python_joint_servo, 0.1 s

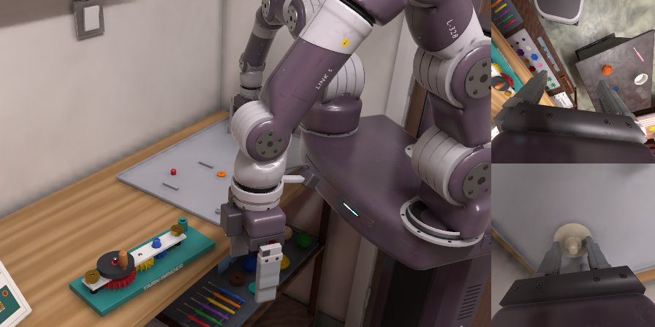R joints 91 53 27 65 0 34 -21, 52 -659 31, 0 0 -100, 94 34 0, 47. L joints -4 15 9 122 0 35 4, 378 168 233, 0 0 -100, 0 100 0, 94. Torso joints 731. Base. Camera 623 717 743, -33 -81 -48, -93 36 5
right.servo_j([1.589, 0.931, 0.478, 1.140, 0.006, 0.596, -0.368])
right.gripper.move(0.047)
left.servo_j([-0.061, 0.260, 0.150, 2.128, 0.000, 0.605, 0.061])
left.gripper.move(0.094)
torso.move(0.731)
base.move(0.000, 0.000, 0.000)

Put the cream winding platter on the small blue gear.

right.servo_j([1.588, 0.948, 0.480, 1.131, 0.006, 0.584, -0.367])
left.servo_j([-0.060, 0.260, 0.150, 2.128, 0.000, 0.605, 0.061])
